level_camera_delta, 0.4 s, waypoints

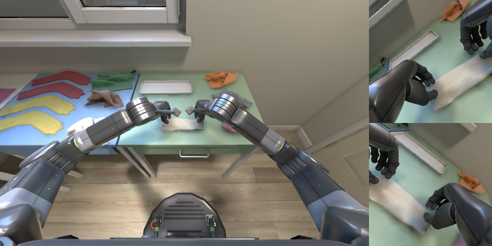R 64 489 373, -14 99 2, -16 -5 99, 13, tips 15 34 124, 21 61 125, 4 62 125, -12 60 122, -28 63 109. L -80 488 366, 13 99 4, -11 6 -99, 14, tips 15 -33 124, 21 -62 125, 4 -63 125, -13 -61 122, -28 -63 110. Base. Head 0 48. Camera 1290, 0 82 58, 100 0 0

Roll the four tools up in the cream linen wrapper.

R508501500490516500496t500504499i500497499m500498500r500499500l500499500 L492500502489489499496t500499499i500501500m500503500r500501500l500502500 B500500500 E501500
